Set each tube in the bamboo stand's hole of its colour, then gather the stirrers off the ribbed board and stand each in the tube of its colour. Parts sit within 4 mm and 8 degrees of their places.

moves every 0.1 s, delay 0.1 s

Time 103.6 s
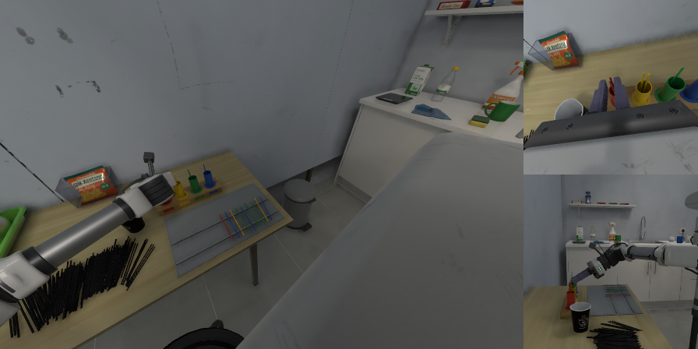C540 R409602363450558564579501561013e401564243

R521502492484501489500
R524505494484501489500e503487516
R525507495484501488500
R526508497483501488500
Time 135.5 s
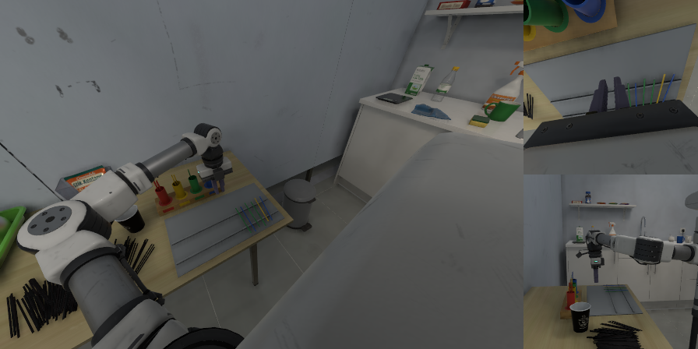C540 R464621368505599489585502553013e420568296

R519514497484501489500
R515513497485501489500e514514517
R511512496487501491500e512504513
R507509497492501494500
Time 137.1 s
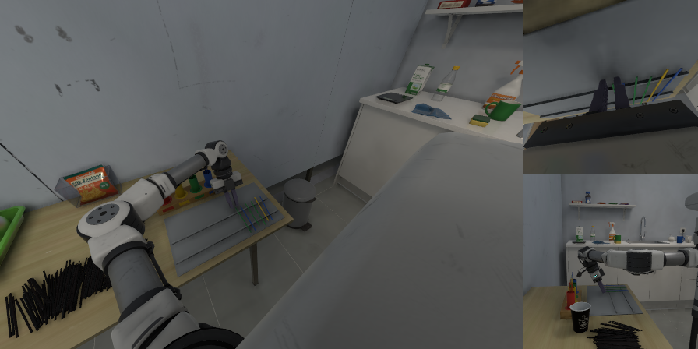C540 R475636362523590463586500552013e424577302

R500502500
R500501500500500500487
hold
hold
hold
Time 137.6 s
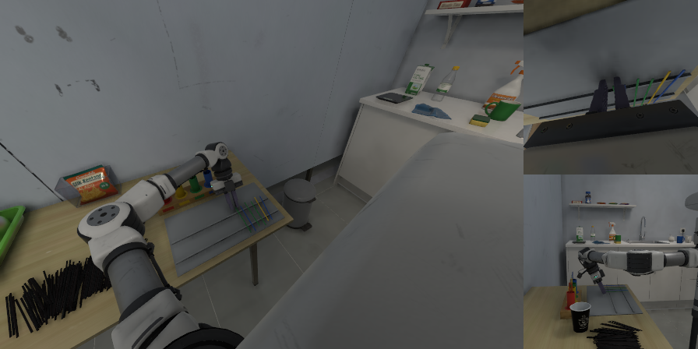C540 R475636362523590463586500552004e424578302

hold
hold
hold
hold
R500493501501500501500
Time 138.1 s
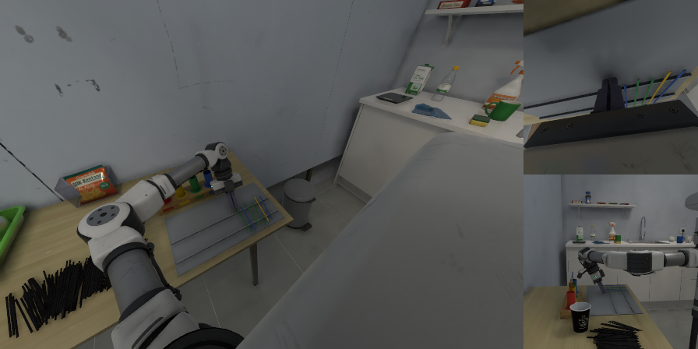C540 R475636362523590463586500552003e424578302

R498485502503500503500
R494473504508499506500
R491465505513499509500
R489460507515499510500
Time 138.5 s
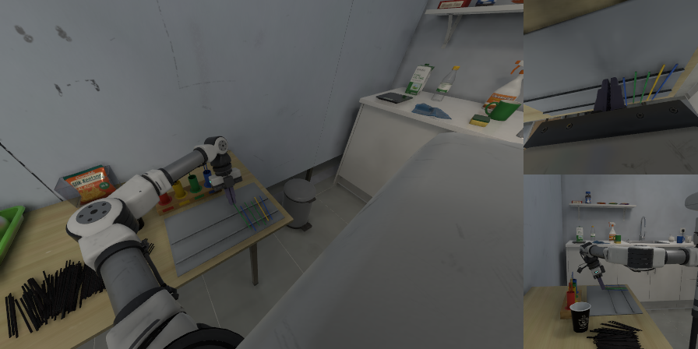C540 R473624364514596476585501553003e422570300

R487460508516499511500
R485460509516499511500
R483460509516499511500
R481460510515499511500
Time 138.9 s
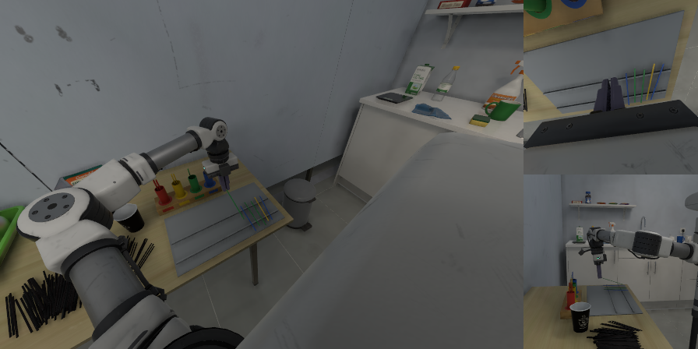C540 R467610367501600495584502554003e419557293

R480461511516499511500
R479462511516499511500
R479463511516499511500
R478464512516499511500
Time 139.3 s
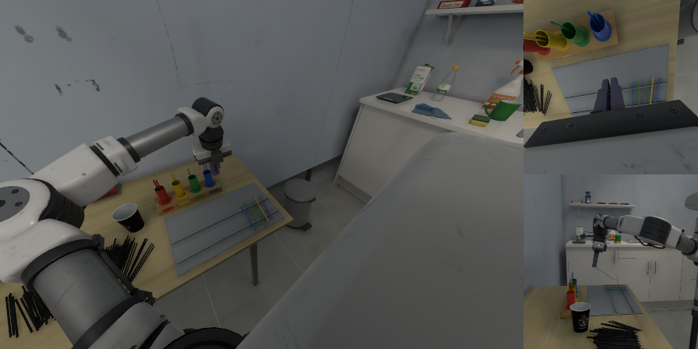C540 R458594372485597518583502556003e418546286

R478466512516499511500e495487485
R477468511516499511500e493497488
R477470511516498512500e493499488
R477473511516499512500e493506491
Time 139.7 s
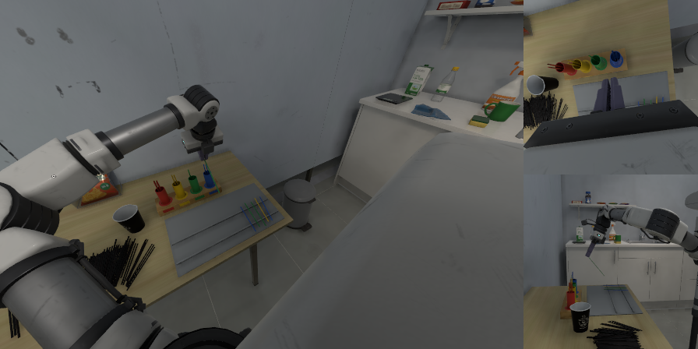C540 R449582377470587539581502558003e416544280

R478474511516499511500e492507490
R478478510516499511500e493503488
R479480510516498511500e495497487
R480484510516499512500e495498487
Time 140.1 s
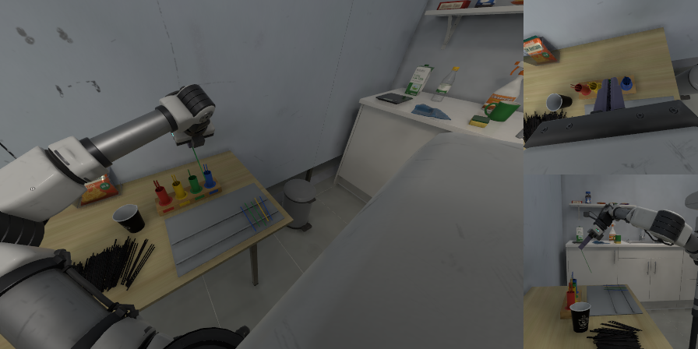C540 R439571382455568558580501560003e413545276

R481488509516499511500
R483492508515499511500
R486495506514499509500
R492497504510500507500
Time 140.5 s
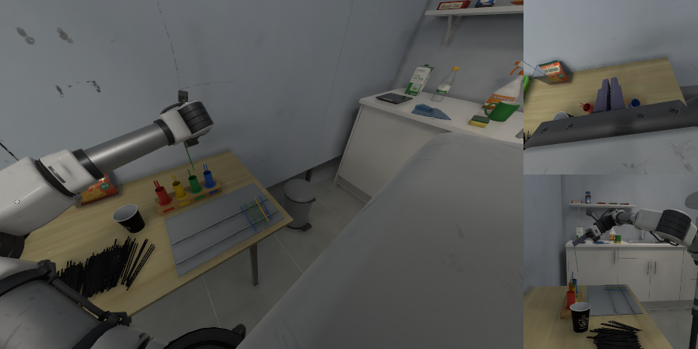C540 R432568385446548569579500561003e411545272

R495499502506500504500
R498500501503500502500
R499501501
hold
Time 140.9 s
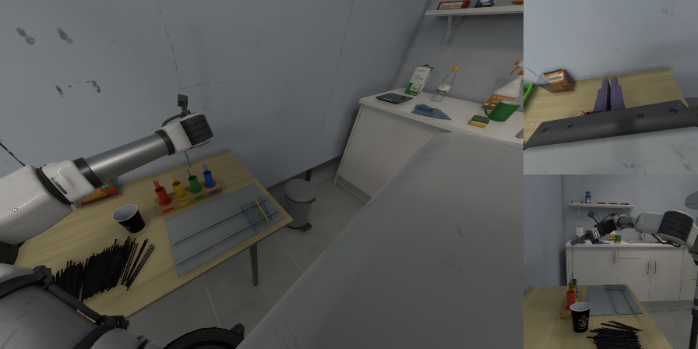C540 R432568385445543571579500561003e411546271

hold
R500508500
R500518500500499501500
R499534500
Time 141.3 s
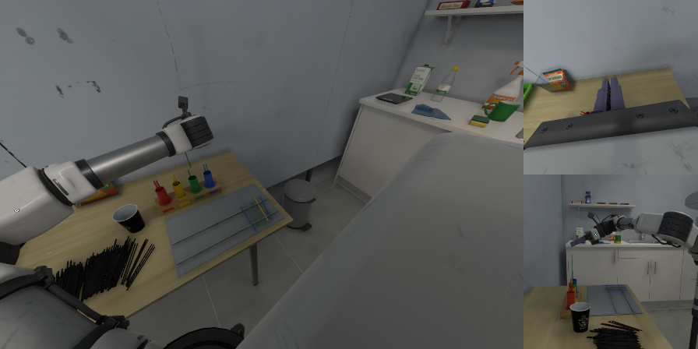C540 R432571385444543571579500562003e410547271

R500546500499500501500
R499552500e495526506
R500551501e496528508
R500545501
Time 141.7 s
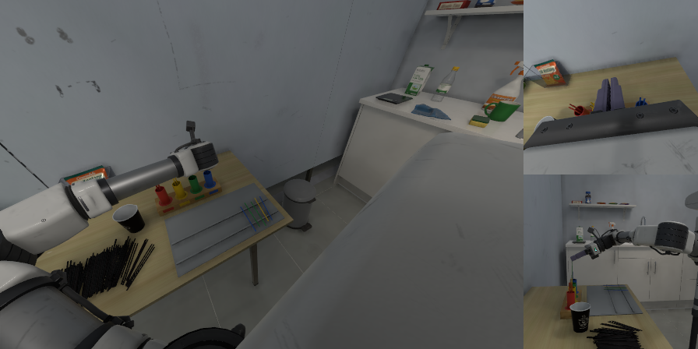C540 R432593386444543571579501562003e409557273

R500537500
R500525499
R500515500
R500506500
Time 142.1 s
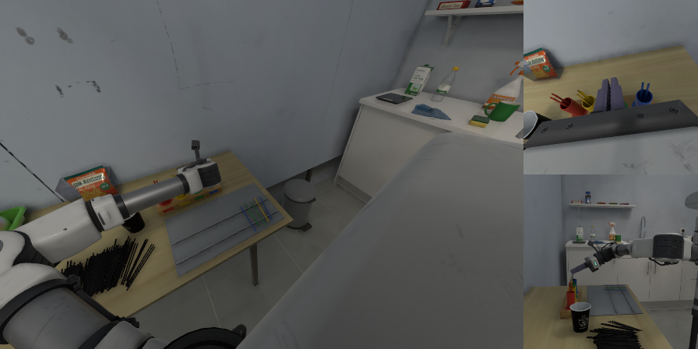C540 R432602385444543571579501561003e408563275

R500503500
hold
hold
R500501500500500500510
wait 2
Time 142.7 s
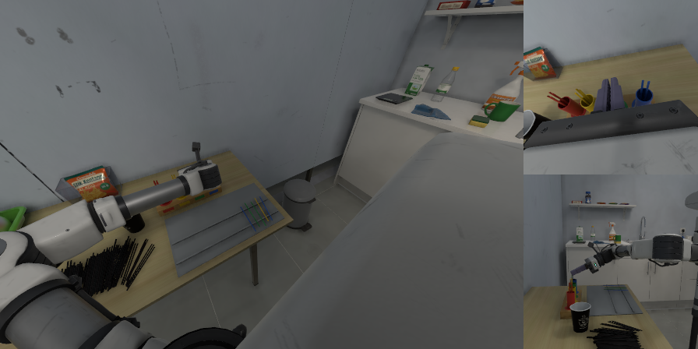C540 R432603385444543571579501561008e408563275

hold
hold
hold
hold
R502499498497500498500
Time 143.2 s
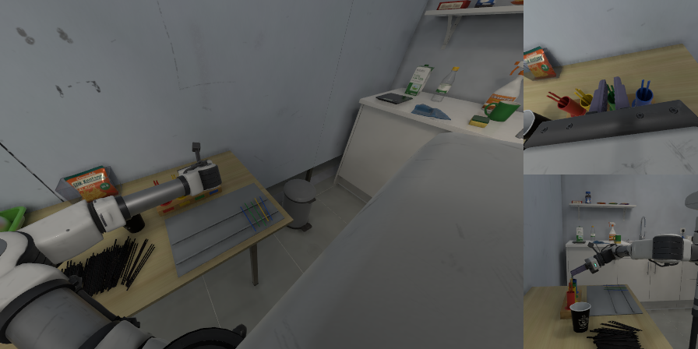C540 R432603385444543571579501561013e408563275

R504498495494500496500
R509497491490500493500
R514498489487501491500
R518500489485502489500
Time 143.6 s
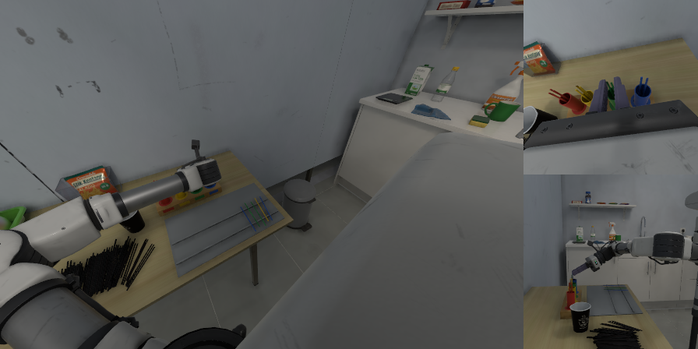C540 R434602383447554566579502561013e408559274

R519502489484502489500e504495506
R520504490483501489500e505497510
R522507491483501489500e506501514
R523509493484501489500e507501516
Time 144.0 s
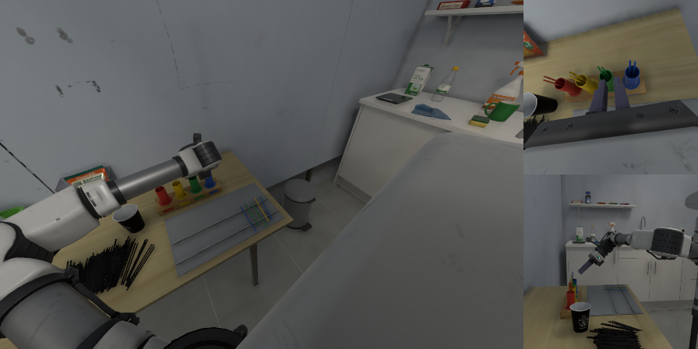C540 R443604378460577550581504558013e410558278

R524510493484501488500
R524512494484501488500
R524513494484501489500
R524514495484501489500
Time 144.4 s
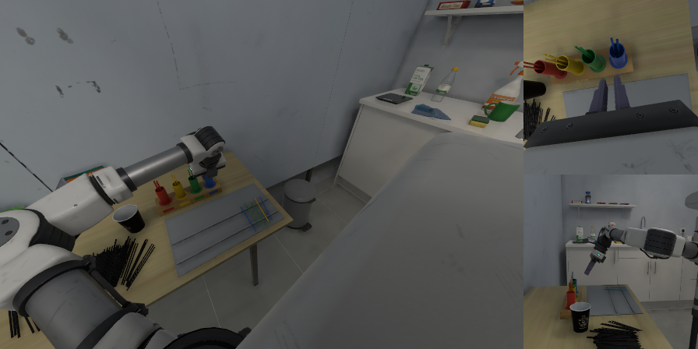C540 R452608376473590534582503557013e413560285

R525515495484502489500
R524516495484502489500
R523516496484501489500
R522516496483501489500
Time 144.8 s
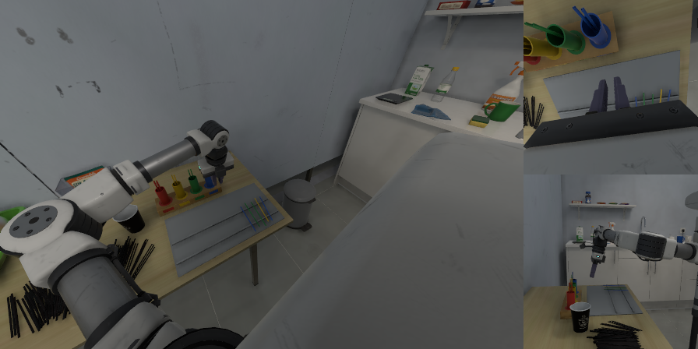C540 R462614373488599512584503554013e418564293

R522516496483501489500
R520516495484501488500
R519516495484501488500
R517516495484501489500
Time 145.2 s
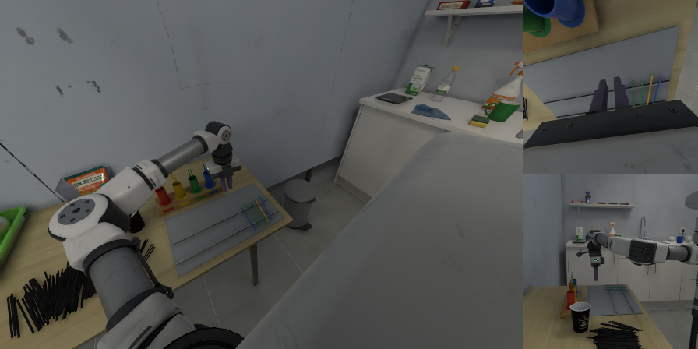C540 R471621371505599488585502552013e423571301

R516515494484502490500e514507515
R512513494486501490500e512503513
R509510495488501491500e510503510
R507509496492501494500e507503507
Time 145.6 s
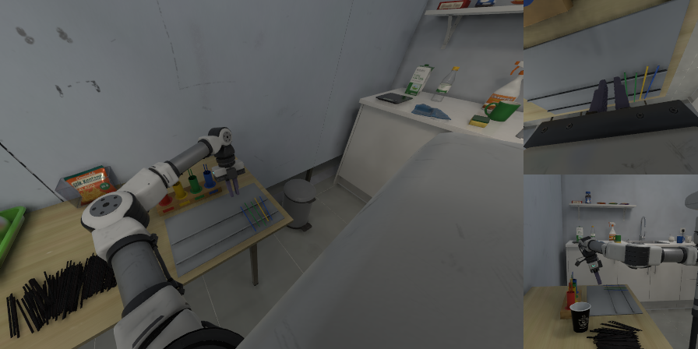C540 R477626369519593467586500550013e429573307

R504508497496500497500e503498503
R502505498
hold
R500501500
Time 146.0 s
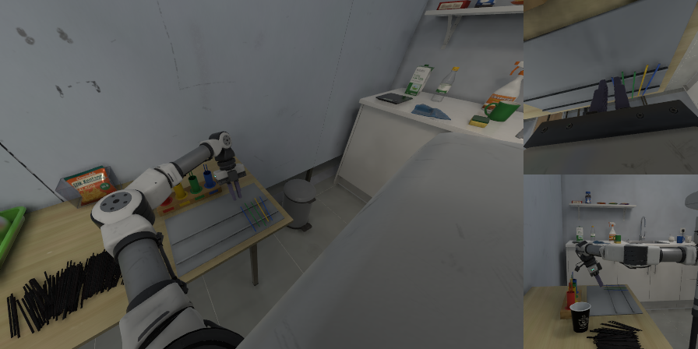C540 R478629368522590462587500550013e429573307

hold
hold
R504508495
R507516490500500501500
R506519490
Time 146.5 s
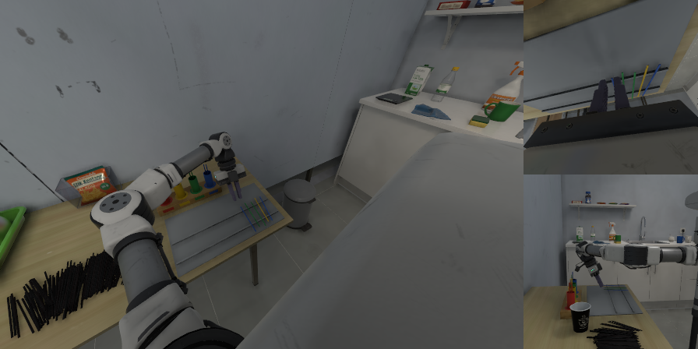C540 R480632366522590462587500550013e428575307

R504516494
R501511498
R500506499
R500502500
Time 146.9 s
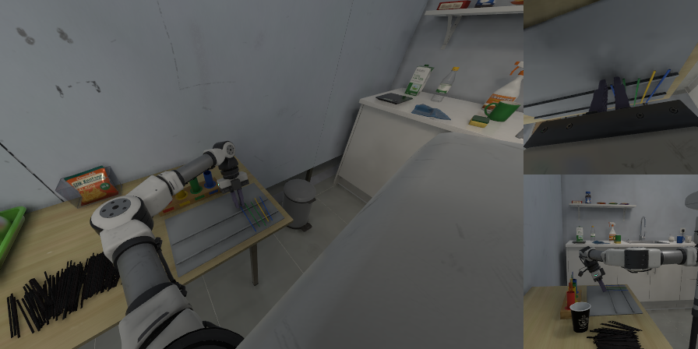C540 R481637364521590462587501550013e428577306

hold
R500501500500500500487
hold
hold
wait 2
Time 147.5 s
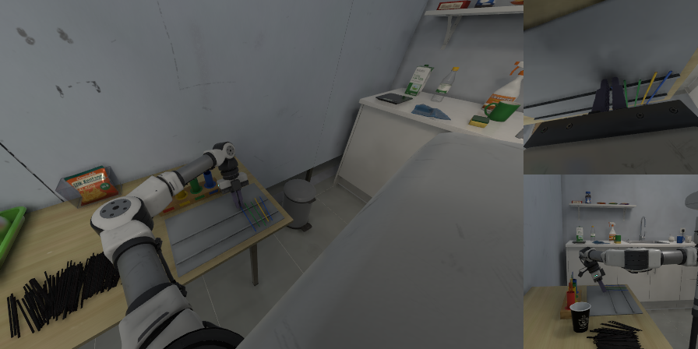C540 R480637364521590462587501550003e428577306

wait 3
R500494501502500501500
R499485502504500502500
R495473504508500505500
R492465506513499508500
